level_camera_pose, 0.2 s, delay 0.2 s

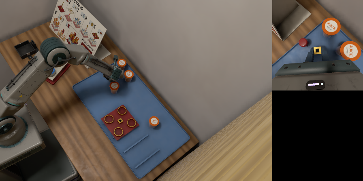R 12 1276 776, 0 87 50, 100 0 0, 23. Base. Camera 1330, 10 88 46, 99 -12 0
R503819444500587550600500500023 B500500500

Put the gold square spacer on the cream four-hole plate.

R486804446490587549598500519000
